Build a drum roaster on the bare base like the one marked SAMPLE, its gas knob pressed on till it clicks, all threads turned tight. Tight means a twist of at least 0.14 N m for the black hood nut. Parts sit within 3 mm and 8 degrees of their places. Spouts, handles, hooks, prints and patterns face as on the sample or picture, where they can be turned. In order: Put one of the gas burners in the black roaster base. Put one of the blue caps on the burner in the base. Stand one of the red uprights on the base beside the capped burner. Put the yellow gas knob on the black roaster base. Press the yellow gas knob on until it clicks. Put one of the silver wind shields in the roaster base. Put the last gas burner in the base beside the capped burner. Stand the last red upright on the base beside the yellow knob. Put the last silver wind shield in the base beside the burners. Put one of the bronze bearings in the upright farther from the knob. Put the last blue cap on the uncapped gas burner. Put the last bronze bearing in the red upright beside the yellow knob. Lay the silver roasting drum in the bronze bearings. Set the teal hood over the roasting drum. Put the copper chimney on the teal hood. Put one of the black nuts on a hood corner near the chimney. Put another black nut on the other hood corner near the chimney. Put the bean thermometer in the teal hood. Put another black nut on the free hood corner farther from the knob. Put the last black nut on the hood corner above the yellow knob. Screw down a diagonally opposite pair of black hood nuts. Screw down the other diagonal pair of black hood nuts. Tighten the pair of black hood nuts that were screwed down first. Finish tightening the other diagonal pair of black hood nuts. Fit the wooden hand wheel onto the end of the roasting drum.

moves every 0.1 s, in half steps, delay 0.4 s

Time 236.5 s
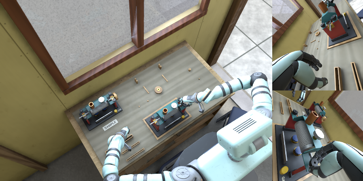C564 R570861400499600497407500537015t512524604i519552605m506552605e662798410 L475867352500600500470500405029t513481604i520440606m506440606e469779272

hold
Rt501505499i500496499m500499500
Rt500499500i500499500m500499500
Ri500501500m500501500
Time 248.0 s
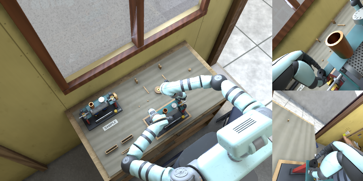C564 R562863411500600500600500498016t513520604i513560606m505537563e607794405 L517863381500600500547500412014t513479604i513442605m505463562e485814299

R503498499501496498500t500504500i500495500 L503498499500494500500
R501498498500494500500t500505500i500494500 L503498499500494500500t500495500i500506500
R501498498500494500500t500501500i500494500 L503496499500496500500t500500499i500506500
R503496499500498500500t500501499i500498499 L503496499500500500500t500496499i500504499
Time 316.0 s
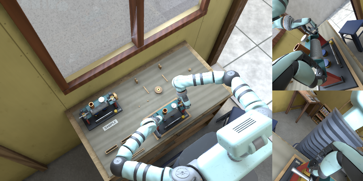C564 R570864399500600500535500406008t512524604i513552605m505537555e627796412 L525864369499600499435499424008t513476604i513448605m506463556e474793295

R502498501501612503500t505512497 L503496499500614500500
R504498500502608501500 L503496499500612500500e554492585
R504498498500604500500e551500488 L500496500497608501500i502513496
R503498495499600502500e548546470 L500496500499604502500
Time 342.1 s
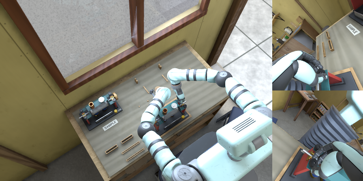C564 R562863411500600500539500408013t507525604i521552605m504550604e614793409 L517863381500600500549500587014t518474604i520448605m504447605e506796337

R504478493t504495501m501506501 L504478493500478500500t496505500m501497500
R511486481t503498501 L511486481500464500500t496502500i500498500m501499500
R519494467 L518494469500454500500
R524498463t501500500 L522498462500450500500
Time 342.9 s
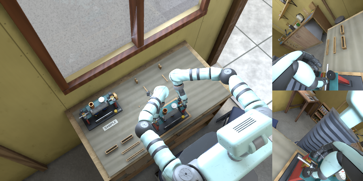C564 R566859406500600501541501409027t512519605i520559605m505559605e619790412 L520858377500600500519500598028t513481604i520441605m505441605e503790337

R505498491 L504500493500470500500
R501510498e492502498 L499508497501486498500
R500518500 L501518498501496498500
R501518498 L501518498
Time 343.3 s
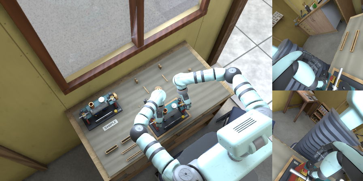C564 R570859399500600501540500408027t512519604i520559605m505559605e625790413 L525858370500600500481500598028t513481604i520441605m505441605e497790332

R502514497 L501514498
R501506498
R501500498 L502500497500500500500
hold
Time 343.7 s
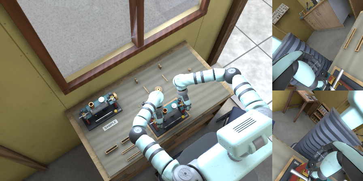C564 R570862399500600500540500408027t513519604i520559605m505559605e625791413 L525862369500600500471500596028t513481604i520441605m505441605e496792330

hold
hold
hold
hold
R498496499
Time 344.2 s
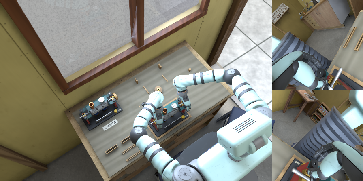C564 R571863399500600500540500408027t513519604i520559605m505559605e625793413 L525863369500600500471500596028t513481604i520441605m505441605e497793330

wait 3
R500498496500498500500t500505500i500495500m500496500 L499498497500498500500t500495500i500504500m500505500
R500498496500494500500 L500498500500494500500i500509500
R502498497502494501500t500505500 L500496500500492500500t500495500m500505500
R501496498502494501500t500505500i500495500m500496500 L501496498500494500500t500496500i500504500m500505500
R501496498500494500500t500499500i500495500m500496500 L499498497500494500500t500496500i499498500m500505500
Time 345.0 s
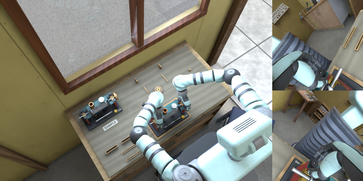C564 R570863399500600500540500408027t513519604i520559605m505559605e625793413 L525863369500600500471500596028t513481604i520441605m505441605e497793330

R500498496500494500500 L499498497500494500500t500496499i499503499m500503499
R500498496500498500500t501507498i499498499m500499499 L501498498502500501500t501485495i498509497m499507496
R501498498500504500500t502520494i498494498m500495498 L501498498502504501500t502483494i499511497m499508496
R500498500500506500500t502522493i498493497m500495497 L501496498500506500500t502481493i498511497m499509496
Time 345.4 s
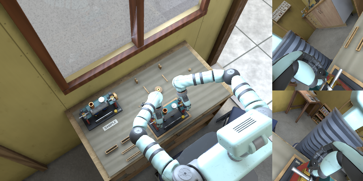C564 R570863399500600501544501410019t513523605i520554605m505555605e624793412 L525863370500600500467500594017t513476604i521447605m505446606e496793330

R501496498500506500500t502518495m500496498 L501496498500506500500t502480492i498512496m500509496
R502496497500508500500t502519494i498491497m500494498 L501496498500506500500i498513496m500510496
R500496496500510500500t503521492i498489496m500492497 L502496497500508500500
R500496496500518500500t504525490i498488496m500491496 L500496496500518500500
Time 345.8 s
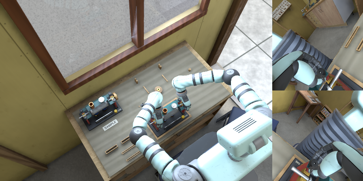C564 R570863399500600500545500410015t513524604i520552605m505551604e624793412 L525863370500600500466500594014t513474604i520447605m505448605e496794330

R500496496500526500500t505527488i498486495m499489495 L499496497500528500500
R500496496500532500500t505530486i497485494m499488494 L501496498500532500500t501478491m500510495
R500496496500530500500t506530486 L502496497500530500500t501476490i497515495m500512495
R500496496499518502500t507530486 L500496496502520501500t500473488i496517493m500513494
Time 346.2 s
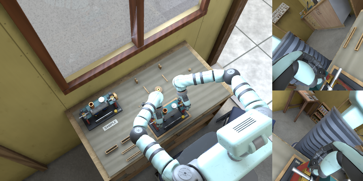C564 R570863399500600500539500408014t512525604i520552605m505551604e625793412 L525863370500600500471500596013t513473604i521448605m505448605e497793330

Rt509529486 Lt500472487
R500496496500502500500 Lt498473487
Rt509528487 L499496497500500500500t498474488m500511494
Lt497475489i498516494m500510495
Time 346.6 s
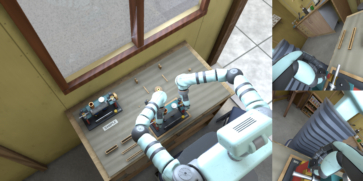C564 R570863399500600500519500402012t509526604i520552605m505551604e629793413 L525863370500600499493501600012t516473604i521448606m505449605e499793332

R502496497502502501500t509527488i498486495m499490495 L499496497500502500500t497477490i498515494
R502496497502510501500 L499496497500512500500t496477491m500509496
R500496496500522500500t510526489i498487495m499491495 L499496497500522500500t496479491i497514495m500508496
R500496496500536500500 L499496497500536500500t495480492i497513495
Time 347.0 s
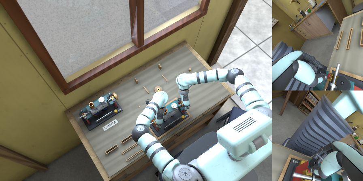C564 R570864399500600500516500401012t509526604i519552605m505550604e630794413 L525863370500600500496500600012t516473604i520447606m505450605e499793332

R502496497500544500500t510525489i498487495m500492496 L498496496502546501500t494480492i498513495
R502496497500540500500m501493497 L498496496502540501500t493479492i498514495
R499496497500530500500t513525490 L498496496500530500500t493476490i498516494m500509496
R499496497500518500500 L497496498500518500500t493475489
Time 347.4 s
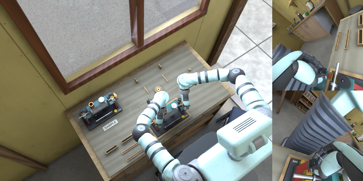C564 R570864399500600500508500400012t509526604i519552605m504550604e632794414 L525863370500600499504501600012t517474604i520447606m505450605e500793333

hold
Rt515523490m499492496 Lt492476489m500508496
hold
R501496498t515522491 L499498497500500500500t491477490
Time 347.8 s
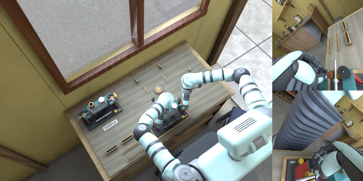C564 R570864399500600500480500402011t506527603i520552605m505550604e639794414 L525863369500600500531500595012t518474604i520447606m505450604e501793334

R502496497m500495498
Rm500498499
Ri498485494 Lt490477490
Rt511519493i498487495 Lt491480492i498513495m501507497
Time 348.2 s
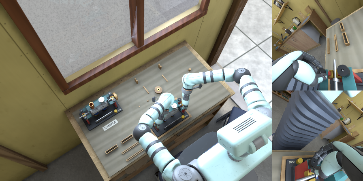C564 R569864399500600500477500403010t508528603i520552605m505549603e639794414 L525863369500600500533500594012t517473604i520447606m504450605e501793334

R506496494500498500500t505508498i499495498m500499500 L499496497502500501500t496492498i499506499m501503499
R508496495500496500500t500499500i499500500m501500500 L498496496502498501500t501500500i500499500m500499500
R508496495500494500500i500501500m500501500 L498496496500498500500t500501500
R508498495500492500500t501499500i500502500m500502500 L498498499500494500500t499501500i500498500m500498500
Rt501499500i500503500m500503500 L501498498500482500500t499501500i500497500m500499500
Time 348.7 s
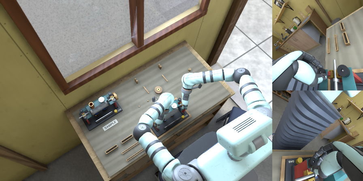C564 R569863399500600500477500403009t510528604i520553605m504546602e639794414 L525863369500600500532500595012t517474604i520447606m504450605e501793334

R508498498501500498500t502496500i500505500m500505501 L499496497500470500500t499504500i500495500m500496500
R506498497501504498500t504494500m501510502 L499496497500450500500t497506500i500495500m500493500
R504496498500506500500t505494500m501511502 L501498498502434501500t496505500m501493500
R501496498500506500500t503497500m501509502 L501498498502438501500t497502500i500499500m501496500
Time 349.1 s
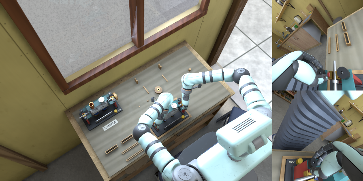C564 R569863399499600500481500402014t508524604i520554605m504547602e639794414 L525863369500600500528500596017t517476604i520445606m504447605e501793334

R499498497500504500500t501500500m500504501 L499498497501454498500t498500500
Rm500500501 L499498497501474498500
L499496497500490500500
hold
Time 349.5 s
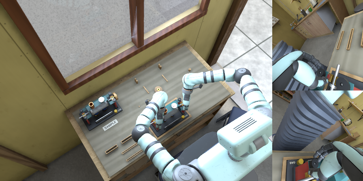C564 R571863399500600500478500402027t512519604i520559605m505558604e640794414 L525863370499600500488500599028t514481605i520440606m504441605e499793332

hold
L503498499500498500500t499498500i500504500m500502500
L503498499500496500500t499495500i500507500m500505500
L501498498501494498500
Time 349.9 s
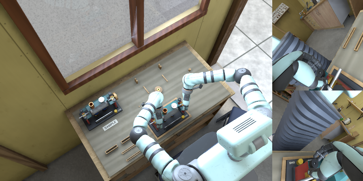C564 R570863399500600500477500403027t513519604i520559605m505560605e640794414 L525863369500600500471500596028t513481605i520441606m505440605e497793330

L499498497501494498500t500495500i500506499m500505500
L499496497500494500500t500496500i500502499m500505500
L499496497500494500500t500498500m500505500
L499498497500498500500t501489497i499508498m500504498
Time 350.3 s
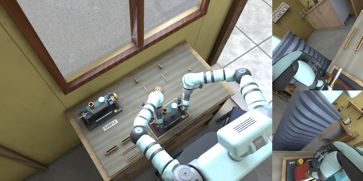C564 R570863399500600500477500403027t513519604i520559605m505559605e640794414 L525863370500600500469500595022t512478605i520445606m505443605e497793331

L499498497500504500500t503480492i498513496m500508495
L499498497500506500500t503478491i498514496m500509495
L501496498500506500500t503478492i497514496m500510496
L501496498500506500500
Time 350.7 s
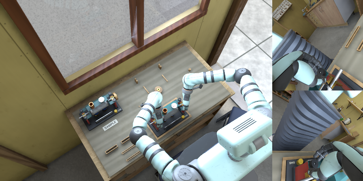C564 R570863399500600500477500403027t513519604i520559605m505559605e640794414 L525863370500600500465500594017t512476605i521446606m505447606e496794330

L499496497500508500500i497514495
L499496497502518501500t504479492
L501496498502528501500t504480492i498513495m499508496
L501496498500532500500t503481493i497511496
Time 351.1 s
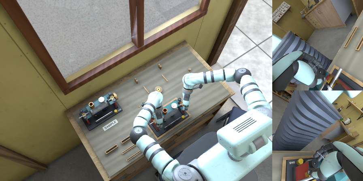C564 R570864399500600500477500403027t513519604i520559605m505559605e640794414 L525863370500600500469501595013t512474604i521448606m505448605e497794330

L499496497500530500500t501482494m500507497
L499496497500520500500t500483494
Lt500481493i497513495
Lt500478491i497515494m500508496
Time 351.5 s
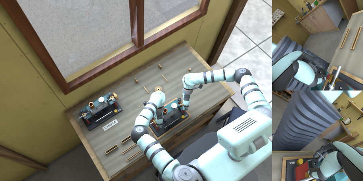C564 R570863399500600500477500403027t513519604i520559605m505559605e640794414 L525863370500600500484500599013t514474604i522448606m505448605e498793331

Lt500476490i497516494m499509496
L499496497500502500500t500474489i497517494m499510495
L499496497500510500500t500474488
L499496497500522500500
L500496496500536500500t499475489
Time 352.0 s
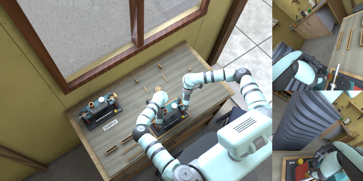C564 R570863399500600500477500403027t513519604i520559605m505559605e640794414 L525863370500600500496500600013t515474604i520448606m505449604e499793333

L500496496502544501500t498476490m501509496
L498496496502540501500t497477491i497516494m501508497
L498496496500530500500t495479491i497516494m501506497
L498496496500516500500t493481492i498514495m501505498
